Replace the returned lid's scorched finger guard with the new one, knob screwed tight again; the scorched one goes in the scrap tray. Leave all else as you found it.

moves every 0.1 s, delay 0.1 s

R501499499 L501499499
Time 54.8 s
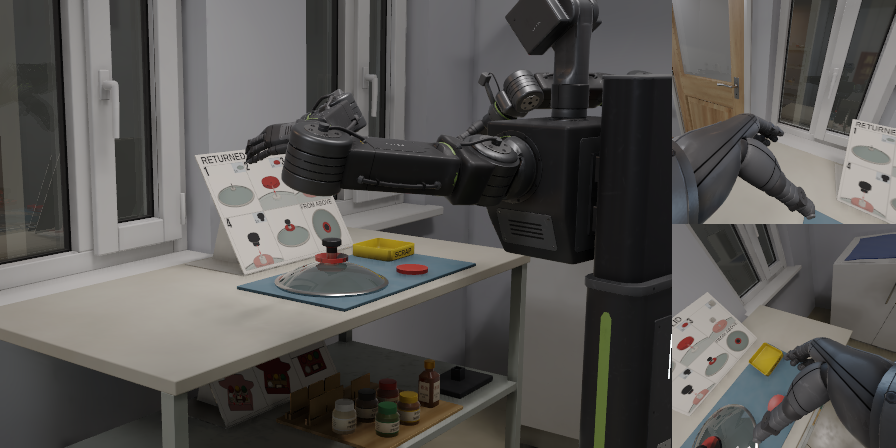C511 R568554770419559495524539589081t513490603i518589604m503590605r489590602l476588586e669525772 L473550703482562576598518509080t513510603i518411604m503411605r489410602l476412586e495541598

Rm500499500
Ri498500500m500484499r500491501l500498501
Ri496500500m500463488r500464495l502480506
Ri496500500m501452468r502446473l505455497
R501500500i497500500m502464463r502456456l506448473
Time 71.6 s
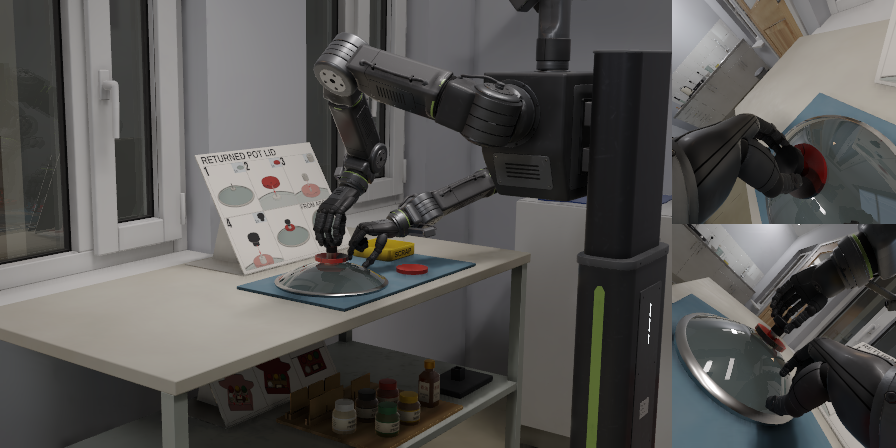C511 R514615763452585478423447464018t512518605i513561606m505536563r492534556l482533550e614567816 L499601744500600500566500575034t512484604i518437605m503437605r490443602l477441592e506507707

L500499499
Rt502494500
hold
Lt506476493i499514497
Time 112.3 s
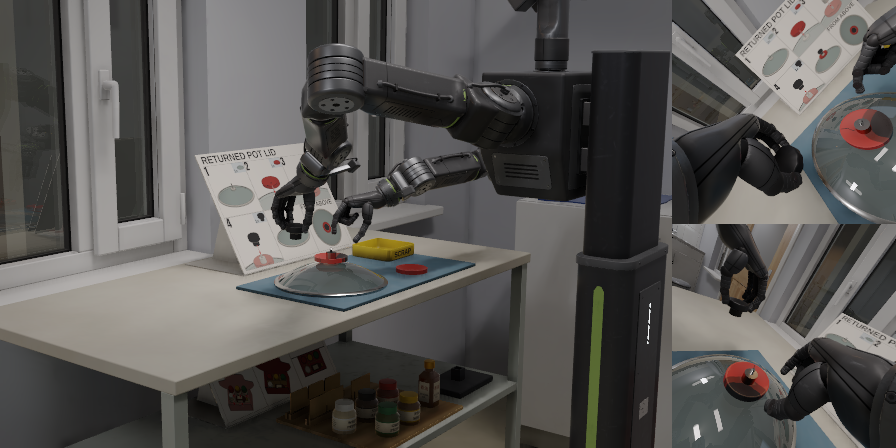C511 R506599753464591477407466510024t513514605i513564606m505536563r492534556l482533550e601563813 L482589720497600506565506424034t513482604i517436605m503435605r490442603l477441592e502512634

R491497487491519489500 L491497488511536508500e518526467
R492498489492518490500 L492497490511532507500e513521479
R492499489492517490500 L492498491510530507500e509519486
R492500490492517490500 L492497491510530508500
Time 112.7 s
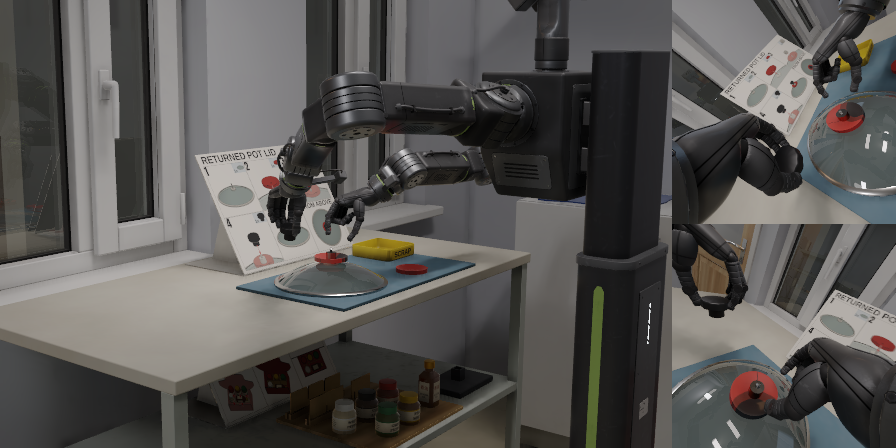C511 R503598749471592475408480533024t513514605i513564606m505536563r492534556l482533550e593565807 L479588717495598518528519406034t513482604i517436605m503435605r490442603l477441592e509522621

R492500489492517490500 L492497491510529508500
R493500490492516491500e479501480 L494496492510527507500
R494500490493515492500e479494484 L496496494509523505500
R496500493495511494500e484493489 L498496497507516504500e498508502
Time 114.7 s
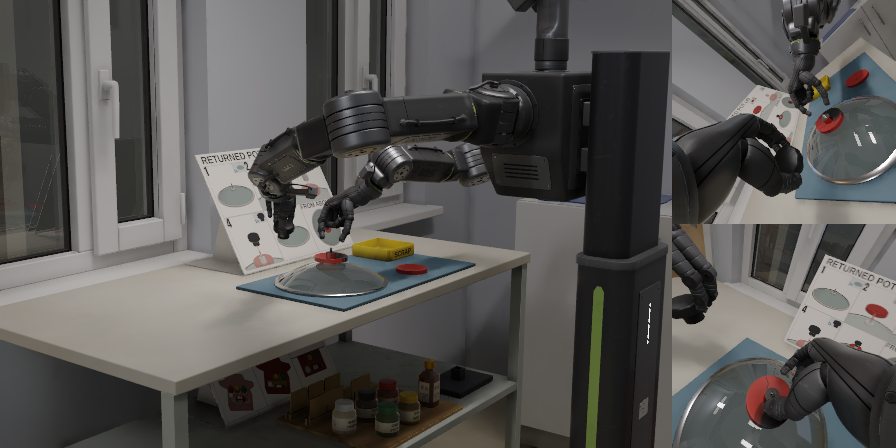C511 R500598744478593470418499557024t513514605i513564606m505536563r492534556l482533550e583565798 L476587714495594534487533407034t512483604i518437606m504435605r490442603l477441592e511529619

R501517500e498496501
R501520500e499498500
R501519501500501500500
R501517501 Lt502486497
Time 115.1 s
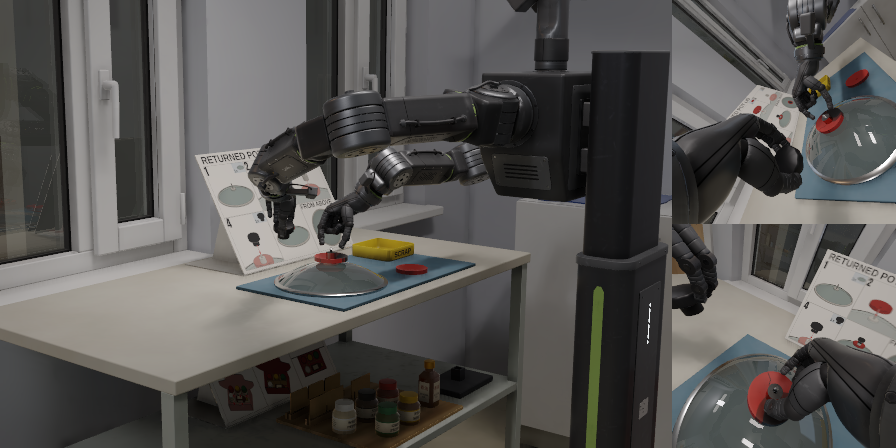C511 R499602744478593470418499557024t513514605i513564606m505536563r492534556l482533550e583564798 L476587714495594534487533407034t512483604i518437606m504435605r490442603l477441592e511529619

hold
R501506500500500500500
hold
hold
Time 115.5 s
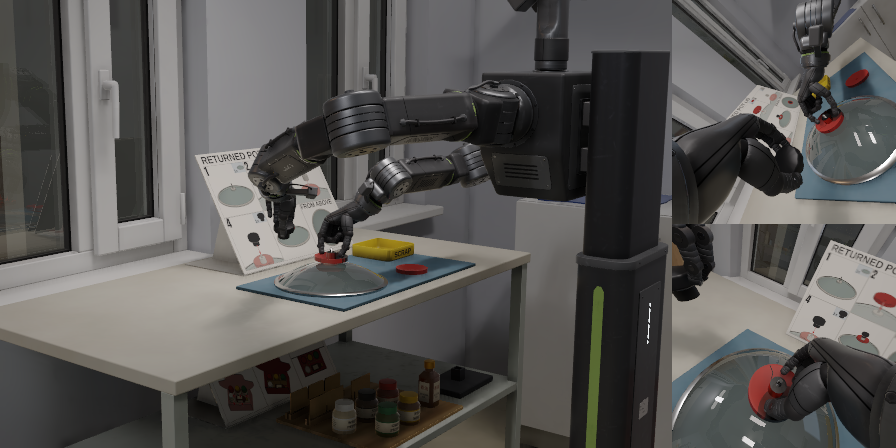C511 R499606744478593470418499557023t513514605i513564606m505536563r492534556l482533550e583565798 L476587714495594534487533407034t513483604i518436606m504436605r490442603l477441592e511529619

hold
hold
hold
Rt499504500i500494500
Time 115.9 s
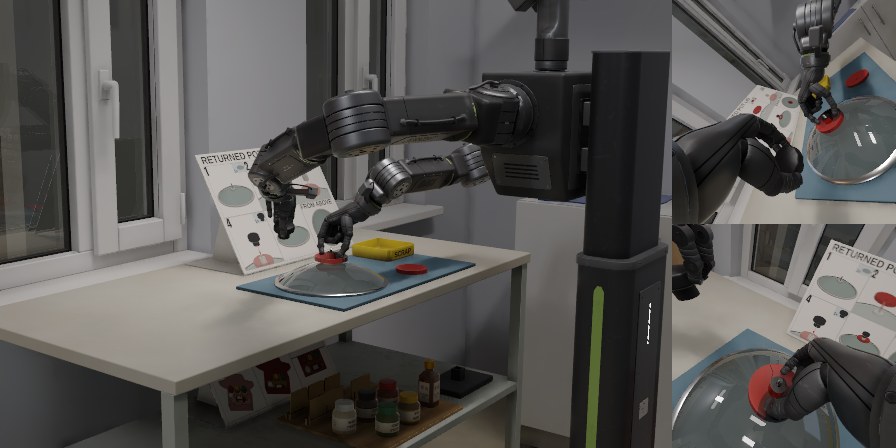C511 R499607744478593470418499557022t513515604i513564606m505536563r492534556l482533550e583565798 L476587714495594534487533407034t513483604i518436606m504436605r490442603l477441592e511529619

hold
hold
Rt500504500i500494500
Rt500504500i500494500
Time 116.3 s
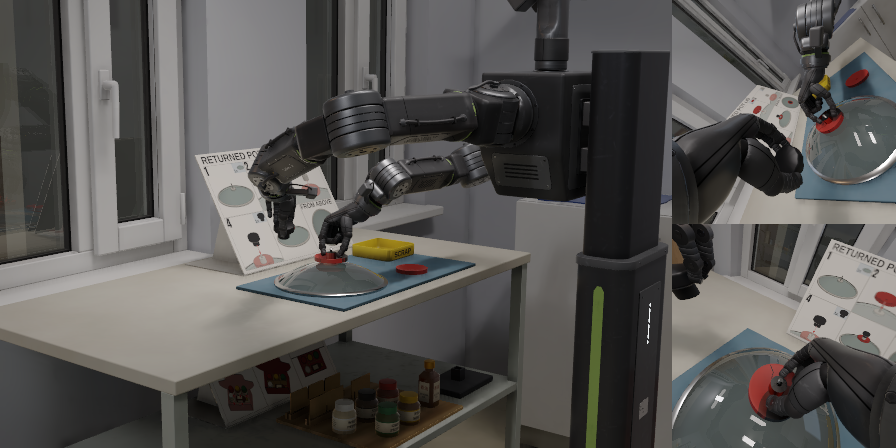C511 R499607744478593470418499557016t513519604i513559606m505536563r492534556l482533550e583566798 L476587714495594534487533407034t513483604i518436606m504436605r490442603l477441592e511529619

Rt500504500i500494500
Rt499504500i500494500
Rt500504500i500499499
Rt500503499i500494498m500500499
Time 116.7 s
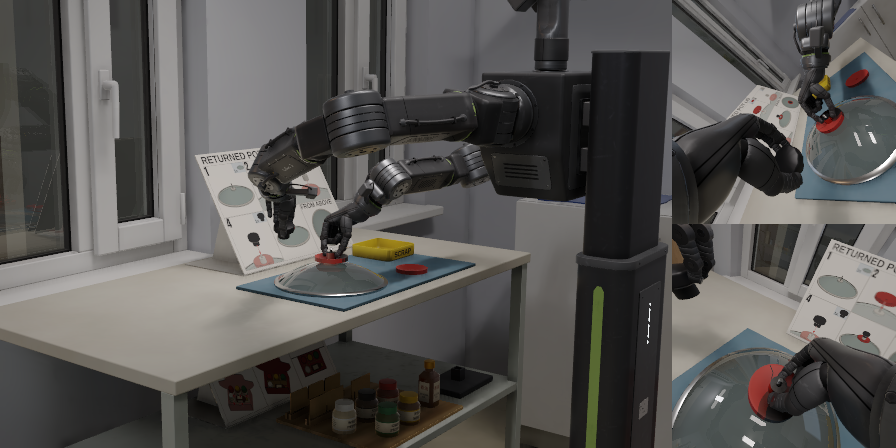C511 R499607744478593470418499557010t513523605i513554606m505536563r492534556l482533550e583566798 L476587714495594534487533407034t513483604i518436606m504436605r490442603l477441592e511529619

R502498500t501509497i502488496m500500498r500500498l500500499
R502494500t502514495i503482494m500500497l500500498
R502488500t501515495i503482494r500500497l501500498
R502481499m500500497l501500498
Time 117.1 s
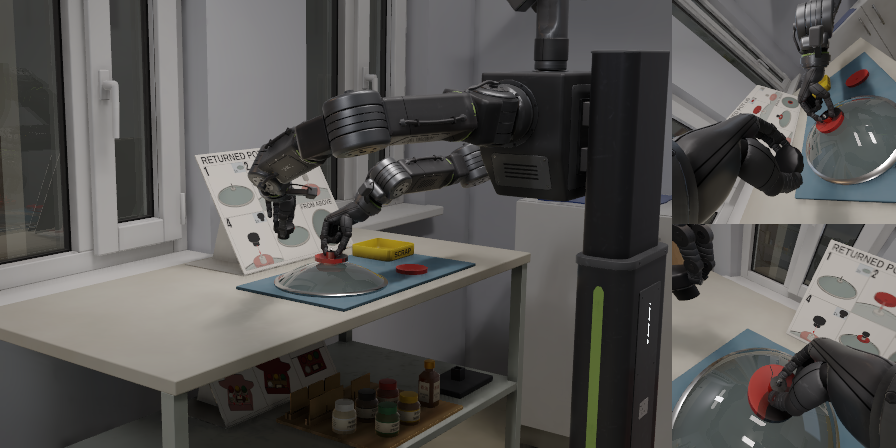C511 R499606744478593470418499557008t513524604i514553605m505537561r492534554l482533549e583565798 L476587714495594534487533407034t513483604i518436606m504436605r490442603l477441592e511529619

R502476501r500500498l501500498
R506475507500502500500m500500497r500500498e497482510
R511477517500505500500r500500498l500500498e501474518
R520487535500510500500e509465529
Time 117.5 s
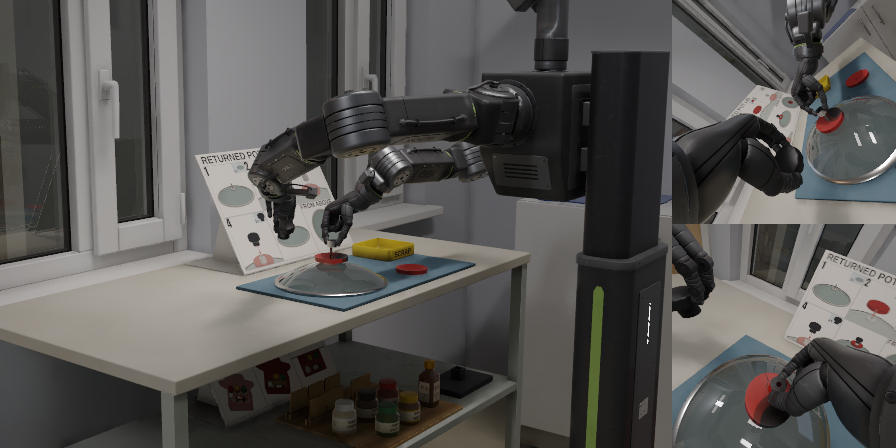C511 R500600745477593470418499558008t513524604i513552605m505537558r492534552l483533547e582563799 L476587714495594534487533407034t513483604i518436606m504436605r490442603l477441592e511529619

R528498551500515500500t502516495m500500497r500500498l500500498e518458537
R534507565500519500500e528463539
R537512571500521500500e537477536
R536520568500519499500t501516495m500500498r500501498l500501499e541492530
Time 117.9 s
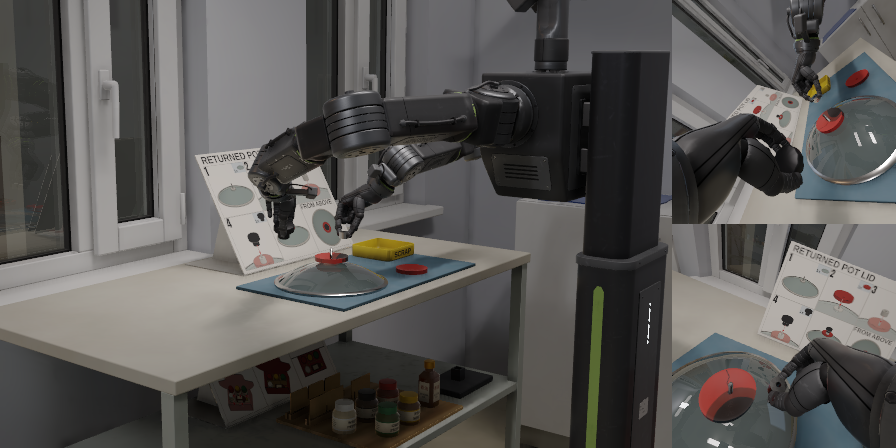C511 R507599760473593474428498570008t513524604i513552605m505537555r492534550l482533545e587552809 L476587714495594534487533407034t513483604i518436606m504436605r490442603l477441592e511530619

R533528561500516499500e540505522
R527537550e535512515
R522543539500506500500e529515509
R516541528e521516504
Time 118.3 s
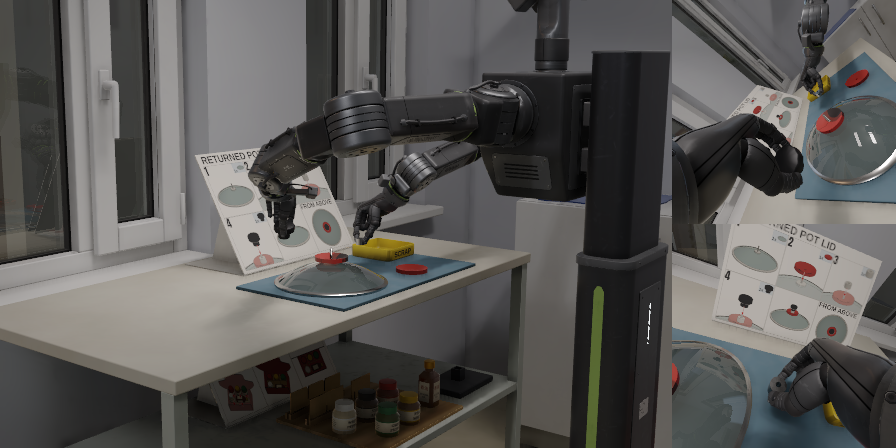C511 R517609780469593479441499581008t513524604i513552605m505537553r492535548l482534544e601552819 L476587714495594534487533407034t513483604i518436606m504436605r490442603l477441592e511530619

R511536518m500501499r500501499l500501499e516519500
R507527510e509517497
R504519505e505513497
R503511502e502508497
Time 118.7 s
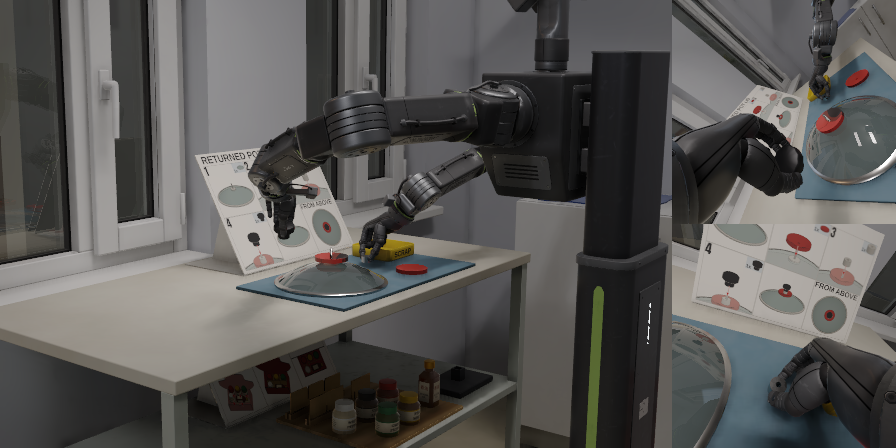C511 R519619785469593479442499581008t513524604i513552605m505538552r492535547l482535543e605556819 L476587714495594534487533407034t513483604i518436606m504436605r490442603l477441592e511530619

hold
hold
hold
hold
hold
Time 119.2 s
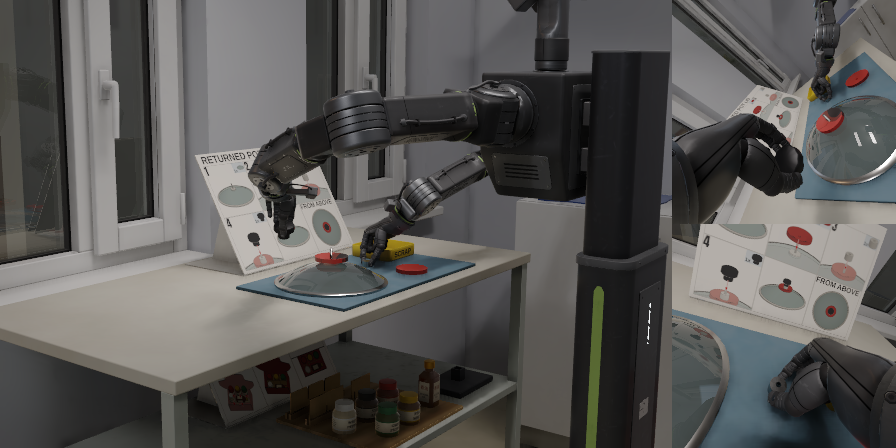C511 R520621785469593479442499581009t513524604i513552605m505538552r492535547l482535543e606558818 L476587714495594534487533407034t513483604i518436606m504436605r490442603l477441592e511529619

hold
Rt500508498i501492497
Rt499500500i500499500
Rt500499500i500501500
Rt500498500i500501500
Rt500498500i500502500
Rt500498500i500502500
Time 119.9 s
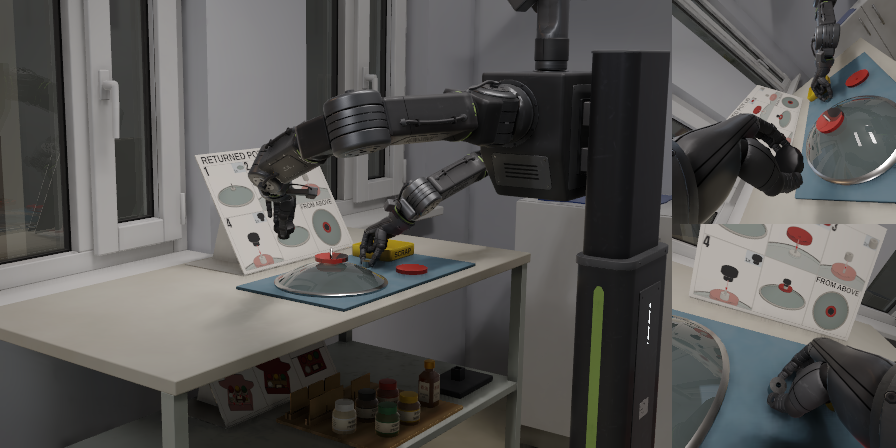C511 R520621785469593479442499581012t513521604i513554606m505538552r492535547l482535543e606558818 L476587714495594534487533407034t513483604i518436606m504436605r490442603l477441592e511529619

Rt500492500i500510500m500499504r500500502l500499503
Rt500487500i500515500r500499503
Rt500483500i500518500m500498506r500497504l500499505
Rt500482500i500518499m500499506r500499505
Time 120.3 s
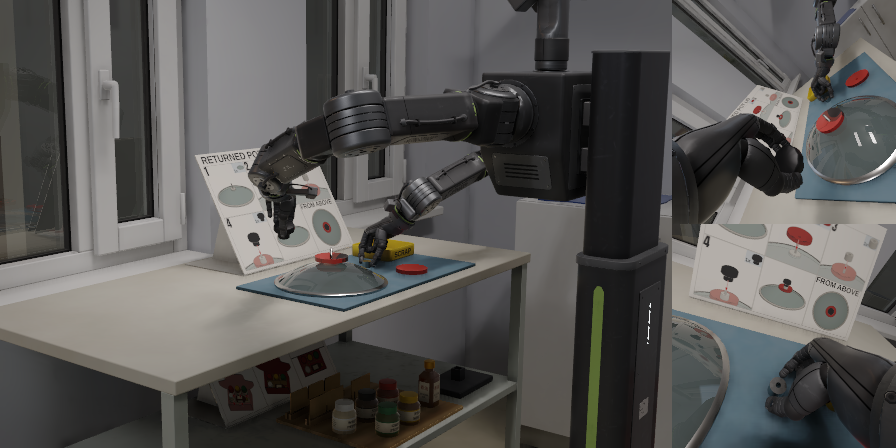C511 R520621785469593479442499581022t513515604i513562606m505537555r492535549l482534545e606558818 L476587714495594534487533407034t513483604i518436606m504436605r490442603l477441592e511529619

Rt500482499i500517499m500500505
Rt500486499i500514499l500500501
Rt500492499i500509499m500501502r500500502l501499502
hold
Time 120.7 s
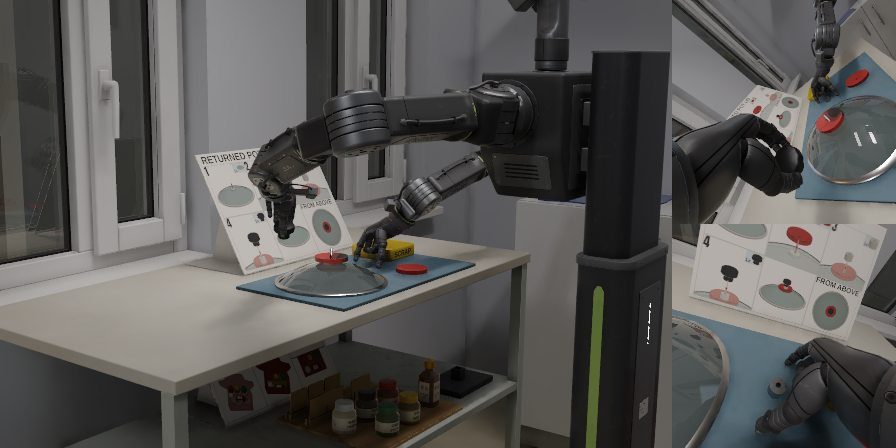C511 R520621785469593479442499581055t513493604i513585605m505536561r492534554l482534548e606558818 L476587714495594534487533407034t513483604i518436606m504436605r490442603l477441592e511529619

hold
Lt500487497
hold
hold
R501496500
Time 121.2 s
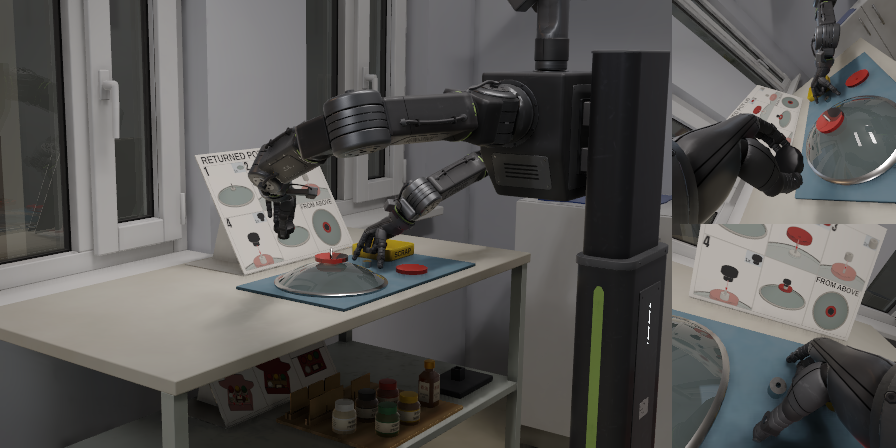C511 R520621785469593479442499581060t513490603i513588604m505537562r492534555l482533550e606558818 L476587714495594534487533407034t513483604i518437606m504436605r490442603l477441592e511529619

R501491500
R499480497500498500500
R496469492500495500500
R492461483500489500500
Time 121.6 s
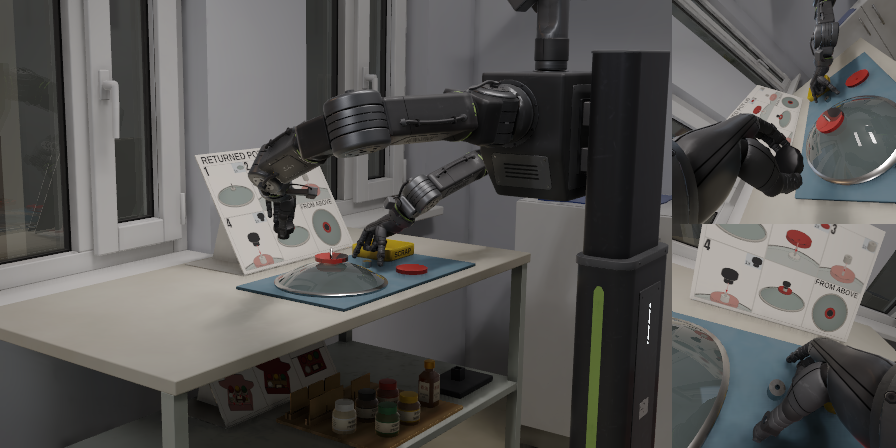C511 R520617785469593479441499581060t513490603i513588604m505537562r492534555l482533550e606556819 L476587714495594534487533407034t512483604i518437606m504436605r490442603l477441592e511529619

R486458473500483500500e484476502
R481459462500479500500e476474498
R476462452500478500500
R473468444500480500500
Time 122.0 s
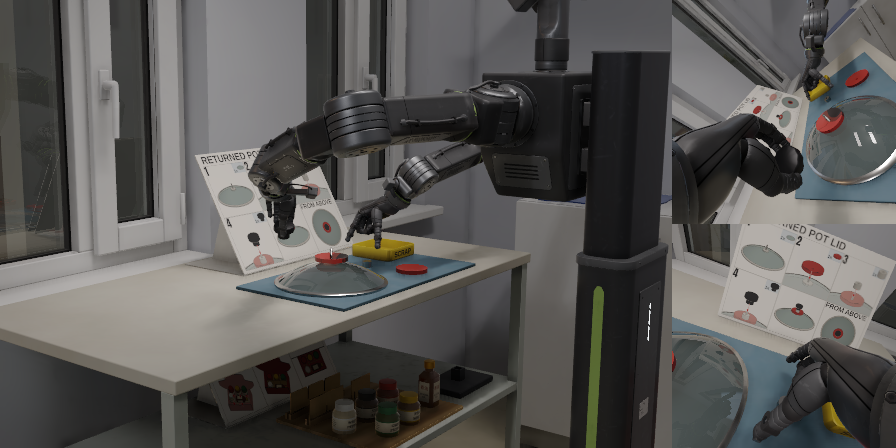C511 R516607778472593475430499572060t513490603i513588604m505537562r492534555l482533550e602551819 L476587714495594534487533407034t512483604i518437606m504436605r490442603l477441592e511530619

R470478438500485500500
R469487437500491500500e450498466
R471494439e452502462
R475498447e459504463
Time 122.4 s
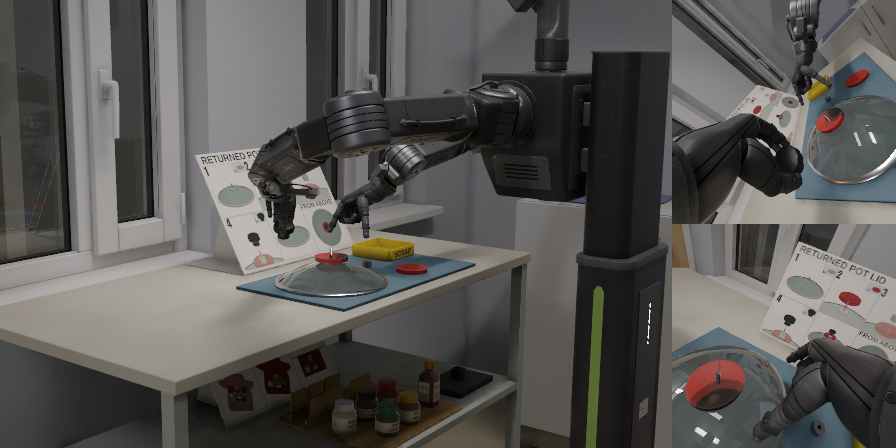C511 R507599760478593471419499558060t513490603i513588604m505537562r492534555l482533550e589548813 L476587714495594534487533407034t512483604i518437606m504436605r490442603l477441592e511530619

R482499460e471504471
R489500474
hold
hold
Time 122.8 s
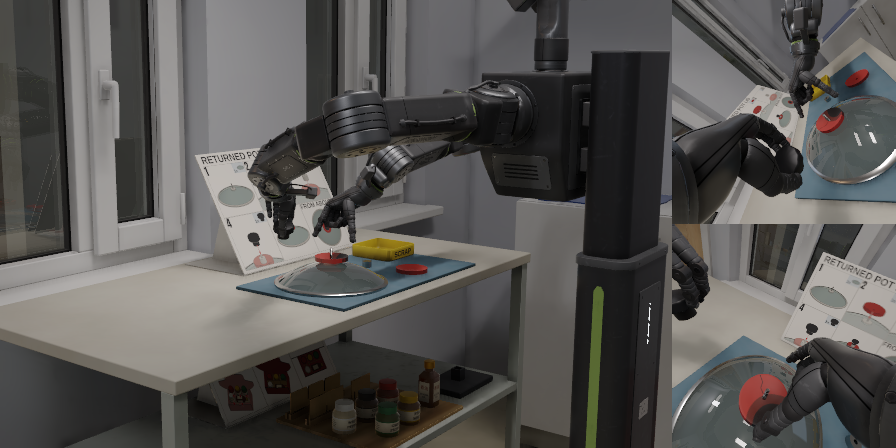C511 R500598745478593470418499557060t513490603i513588604m505537562r492534555l482533550e578548803 L476587714495594534487533407034t512483604i518437606m504436605r490442603l477441592e511529619

hold
hold
hold
Lt502486497i499508498
hold
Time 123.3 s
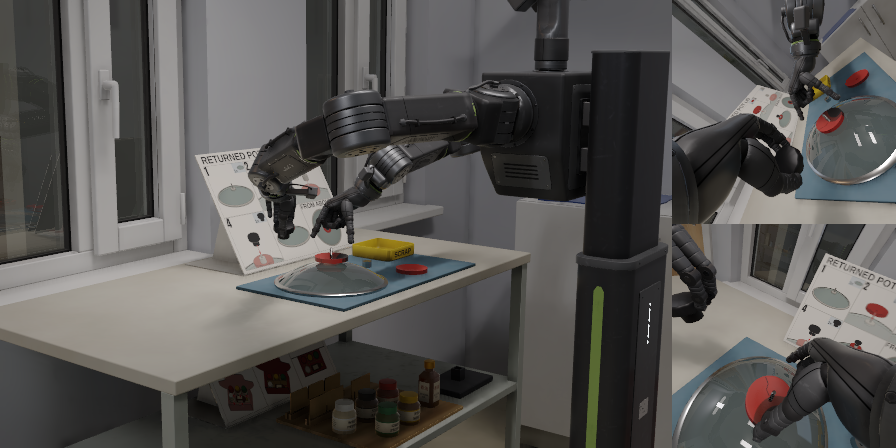C511 R499599744478593470418499557060t513490603i513588604m505537562r492534555l482533550e578549802 L476587714495594534487533407034t513483604i518437606m504436605r490442603l477441592e511529619

R501499500
hold
hold
R502506500
R502513500
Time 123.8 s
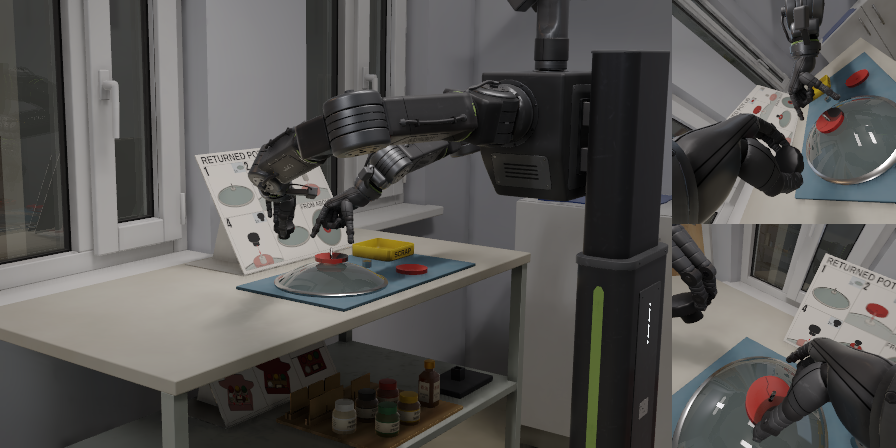C511 R499599744478593470418499557060t513490603i513588604m505537562r492534555l482533550e577549802 L476587714495594534487533407034t513483604i518437605m504436605r490442603l477441592e511529619

R502520500
R501523500
R501523500
R502520500
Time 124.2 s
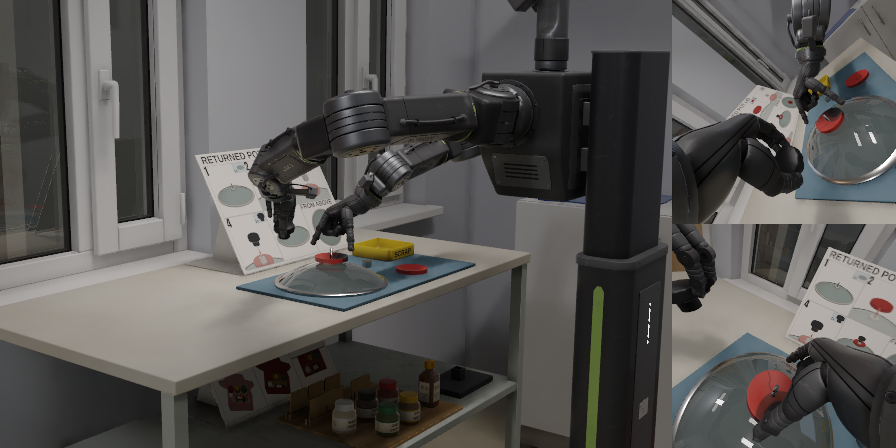C511 R499604744478593470418499557060t513490603i513588604m505537562r492534555l482533550e578552801 L476587714495594534487533407034t513483604i518437605m504436605r490442603l477441592e511529619

R502513500
R502507500 Lt500486497i500508499
hold
hold
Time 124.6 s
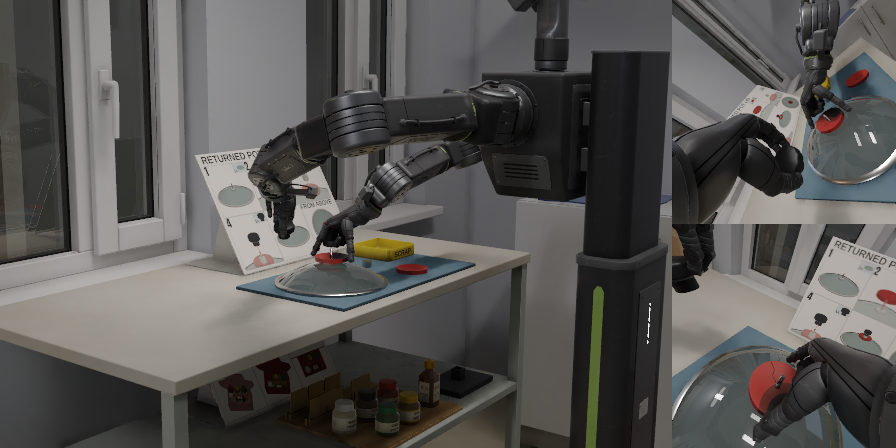C511 R500609744478593470418499557060t513490603i513588604m505537562r492534555l482533550e579555800 L476587714495594534487533407034t513483604i518437605m504436605r490442603l477441592e511529619

hold
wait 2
Rt500508501i500495501
hold
Rt500507501i500496501
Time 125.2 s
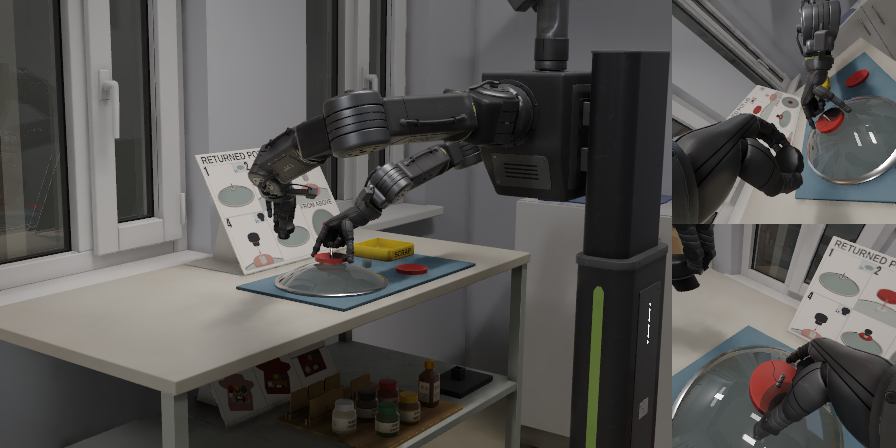C511 R500609744478593470418499557054t513494604i513585605m505537562r492534555l482533550e579555800 L476587714495594534487533407034t513483604i518437605m504436605r490442603l477441592e511529619

Rt500505500i500494500
Rt500505500
Ri500495500
R500499500t500505501i500496501
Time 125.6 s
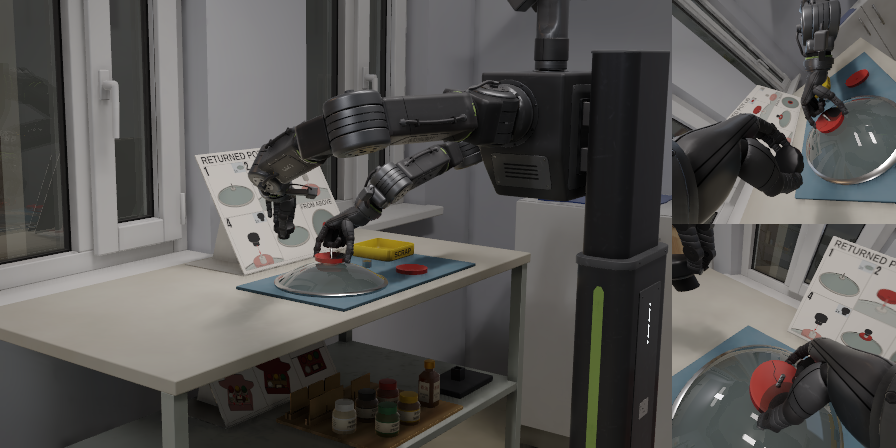C511 R500609744478593470418499557047t513500604i513580605m505537562r492534555l482533550e579555800 L476587714495594534487533407034t513483604i518437605m504436605r490442603l477441592e511529619

Rt500513501i500487502m500500498r500500498l500500498
R501499500t501521500i501479501m500500497
Rt501522500i501478501r500500497
R502494500t501523499m500500497l501500498
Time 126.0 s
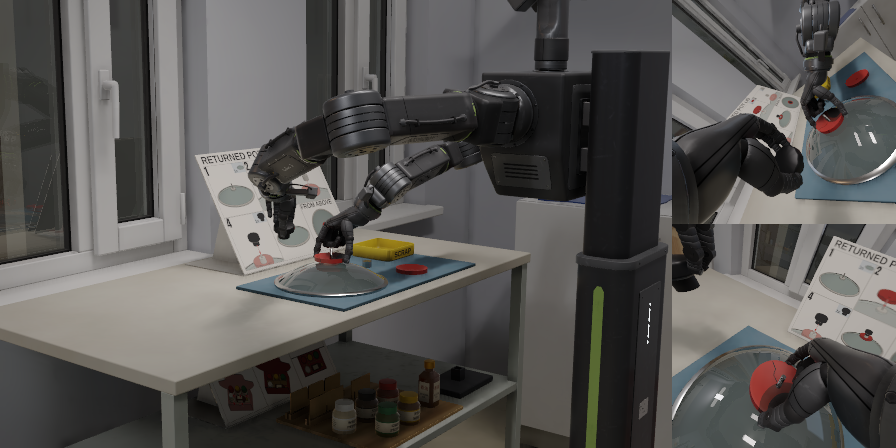C511 R499609744478593470418499557045t513501605i512579606m505537560r492534553l482533548e578555800 L476587714495594534487533407034t513483604i518437605m504436605r490442603l477441592e511529619

R501489500i501479500r500500498e498491503
R501482500m500500497r500500498l501500498
R501477501r500500498l500500498
R502473501
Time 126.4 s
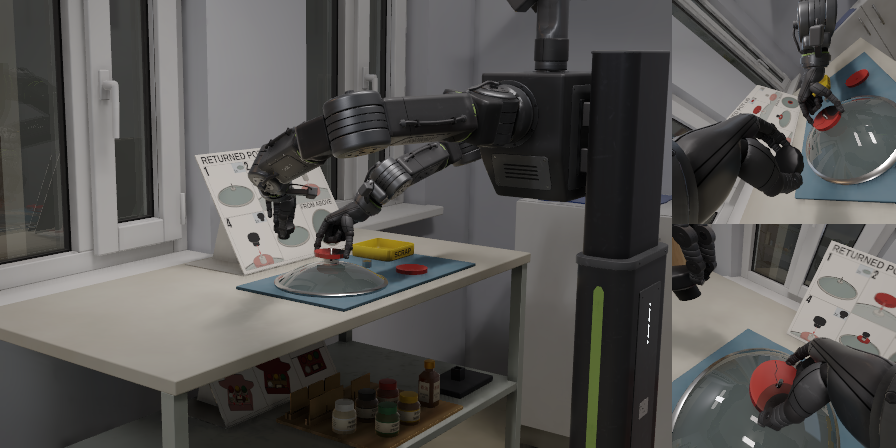C511 R499606744478593470418499557043t513501605i512578606m505537557r492534551l483533546e578553800 L476587714495594534487533407034t513483604i518437605m504436605r490442603l477441592e511530619

R503472503500501500500t500522499i502479500m500500498r500500498l500500498
R507475511499507500500
R511481521500514500500e506490510
R515489529500520500500m500500498r499501499l500501499e506485511
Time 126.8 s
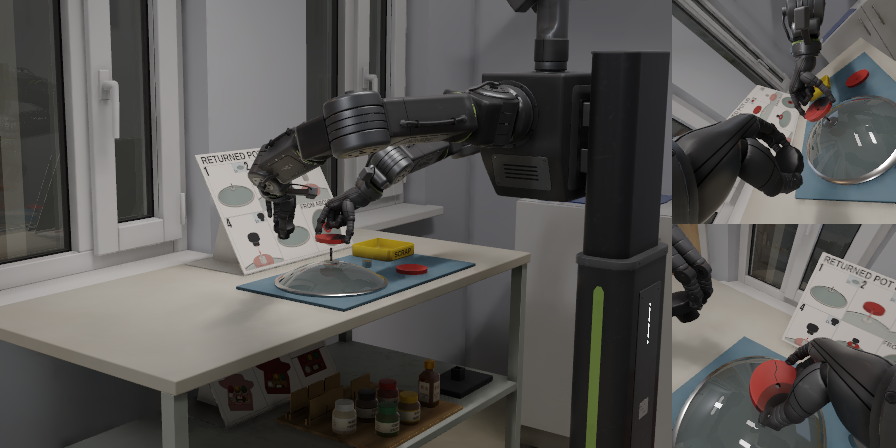C511 R500598746477593471420499560043t513502605i513578606m505537555r492533549l483533544e578550802 L476587714495594534487533407034t513483604i518437605m504436605r490442603l477441592e511530619

R517495533500523500500e504478511
R518499536500525500500e502472510
R518500537500525500500e501471508
R519501538500525500500t502522499m500501499r500501499l500501499e501469507
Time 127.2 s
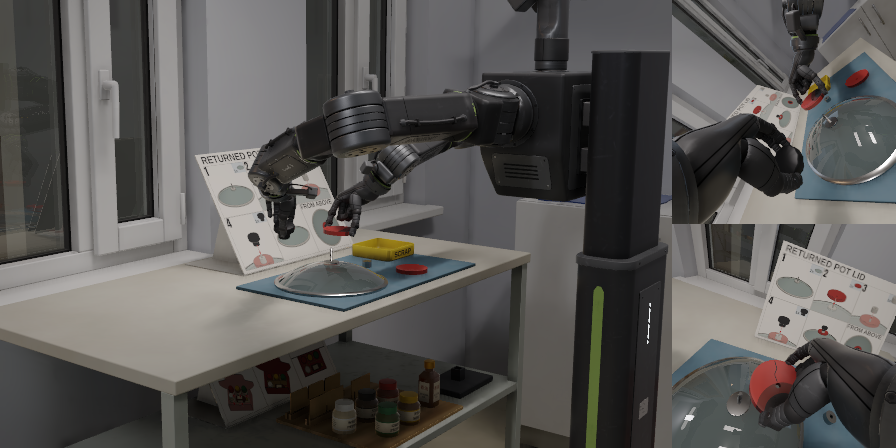C511 R505596756470593477436499577043t512502605i513578606m505537553r491534548l482534543e580544806 L476587714495594534487533407034t513483604i518437605m504436605r490442603l477441592e511529619

R519501539500525500500e500465505
R520502541500525500500e500463504
R521504544501524499500e502462504
R524507550501524499500e505463505
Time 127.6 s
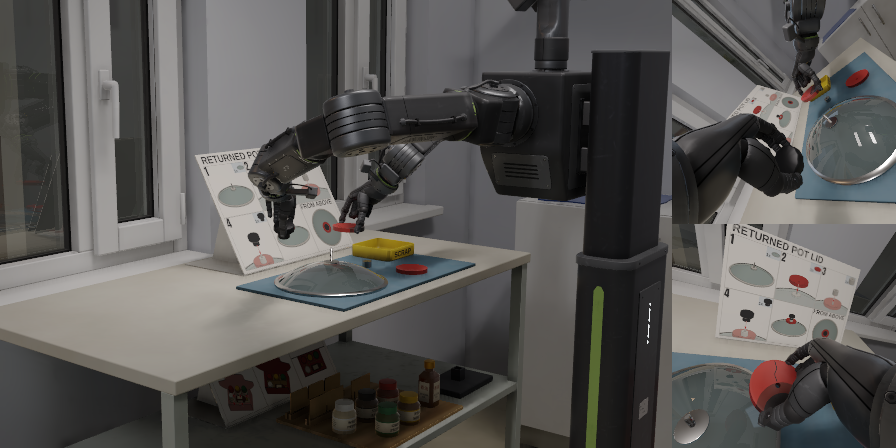C511 R510597768465592485458499591044t513502605i513578606m505538552r492535547l482535543e580534808 L476587714495594534487533407034t513483604i518437605m504436605r490442603l477441592e511529619

R526509557501523499500e509465506
R529513562500520499500e517475513
R530516566500515500500
R531519567500510500500
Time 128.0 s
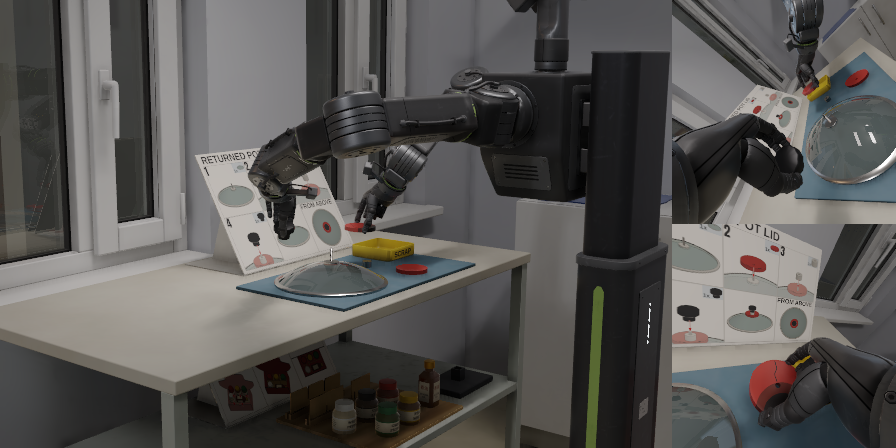C511 R517600785463593493480499598044t513502605i513578606m505538552r492535547l482535543e583524811 L476587714495594534487533407034t513483604i518437605m504436605r490442603l477441592e511530619

R531522566
R530522562
R527520555e544520524
R521515543e538520518
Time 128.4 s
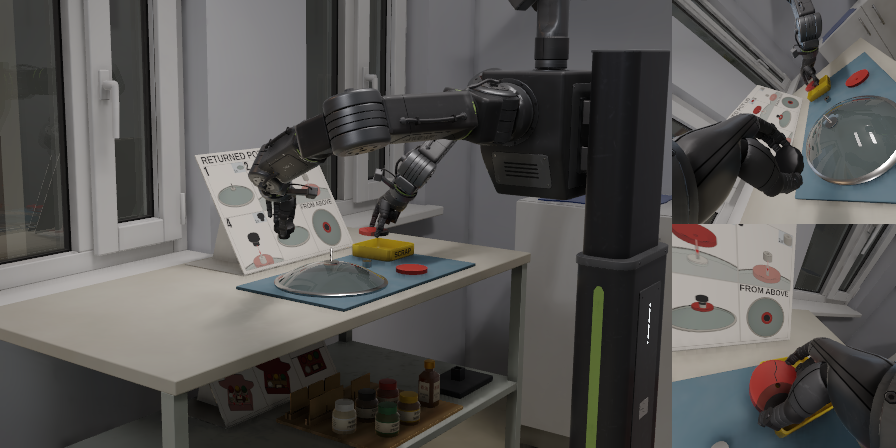C511 R526607805462593495486499599044t513502605i513578606m505538552r492535547l482535543e595525819 L476587714495594534487533407034t513483604i518437605m504436605r490442603l477441592e511529619

R516511531e530519513
R510505519
hold
hold
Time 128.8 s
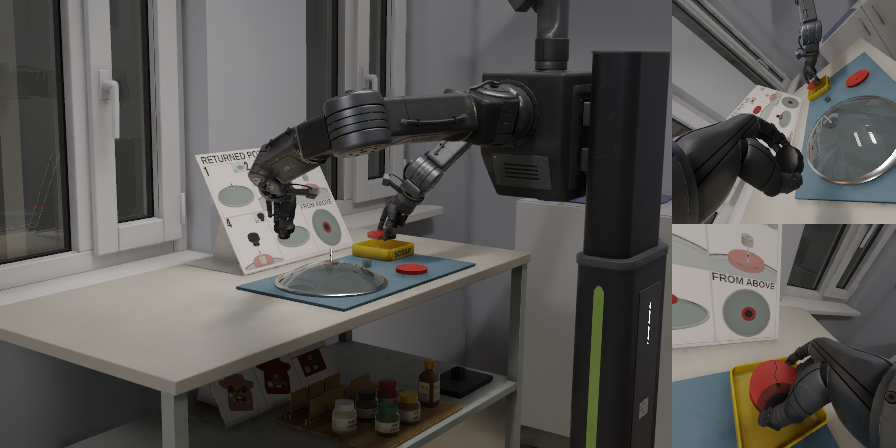C511 R530610815463593495486499599044t513502605i513578606m505538552r492535547l482535543e606530824 L476587714495594534487533407034t513483604i518437605m504436605r490442603l477441592e511529619

R501500501
hold
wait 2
R502503499500501500500
R503508498
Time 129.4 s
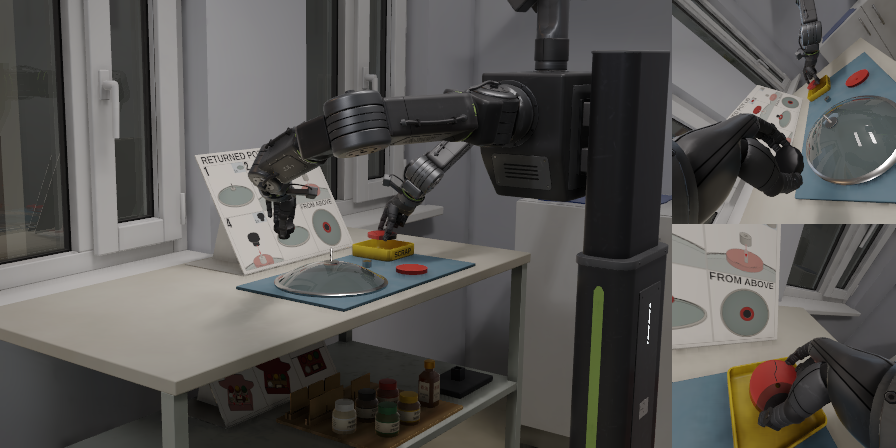C511 R530610816462593496486499599044t513502605i513578606m505538552r492535547l482535543e606531824 L476587714495594534487533407034t513483604i518437605m504436605r490442603l477441592e511530619

R503513498
R502516499t503522499i500479500r500501499e497515498
R502517499e498517498
R501518500e500521498
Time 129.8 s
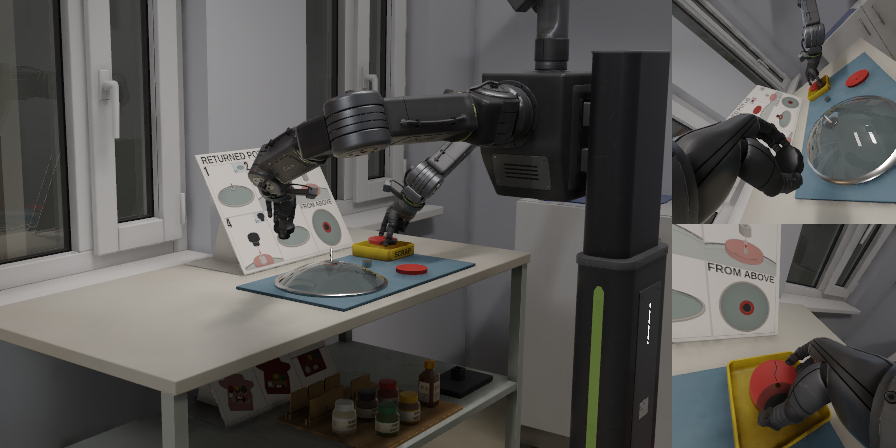C511 R531614815463593496487499599044t514502605i513578606m505538552r492536547l482535543e606533824 L476587714495594534487533407034t513483604i518437605m504436605r490442603l477441592e511530619

R501516500
R502514500t499522499
R502509500501500500500
hold
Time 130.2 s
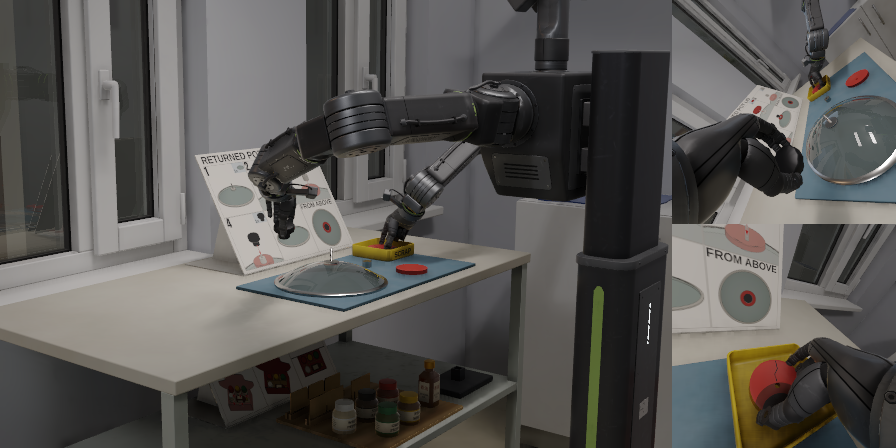C511 R531619815463593496487499599044t515501605i512578606m505538552r492536547l482535542e606538824 L476587714495594534487533407034t513483604i518437605m504436605r490442603l477441592e511529619

R501502500
hold
Li499508499m500507498
hold
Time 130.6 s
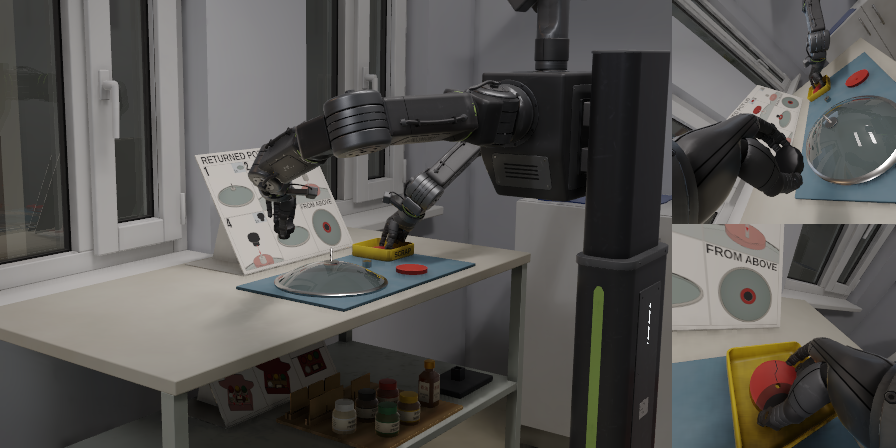C511 R531620815463593497487498599044t514502605i512578606m505538552r492536547l482535542e606539823 L476587714495594534487533407034t513483604i518437605m504436605r490442603l477441592e511529619

Rt499517500i501484501
Rt500506501i501495501
Rt500499500i500501500
Rt500499500i500501500
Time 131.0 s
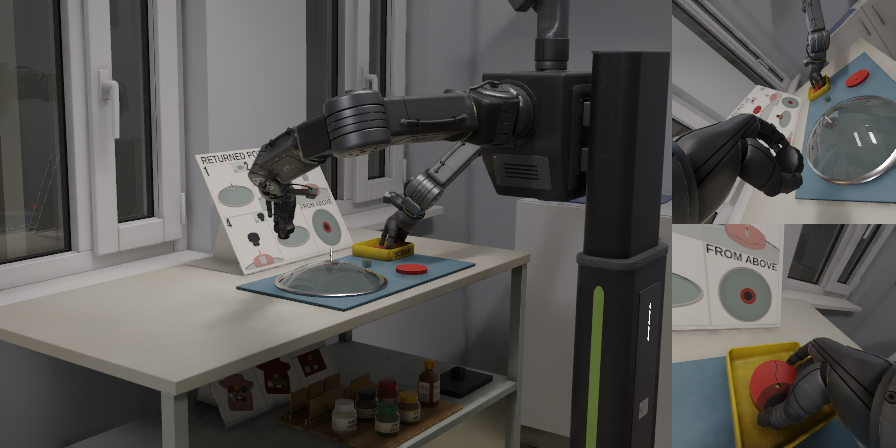C511 R531620815463593497487499599045t514501605i512579606m505538552r492536547l482535542e606539823 L476587714495594534487533407034t513483604i518437606m503436605r490442603l477441592e511529619

Rt500498500i500501500
Rt500498500i500502500
Rt500493499i500505499m500500502r500499501l500500501
Rt499492499i501506499m500499505l500499503
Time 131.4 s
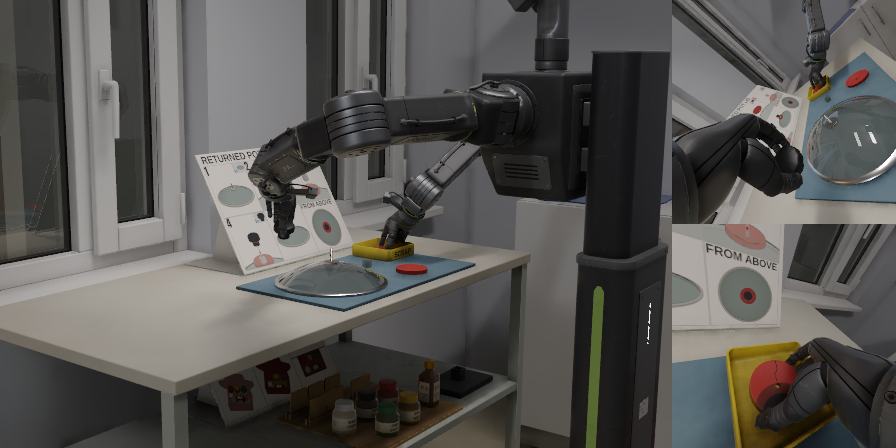C511 R531620815463593497487498599049t514498605i512582606m505538552r492536547l482535542e606539823 L476587714495594534487533407034t513483604i518437606m503436605r490442603l477441592e511529619

Rt498492498i500504499r500500504l500499505
Rt499497500i501501500m500500505r500499504
Rm500500505r500499506l500500502
Rl500500501
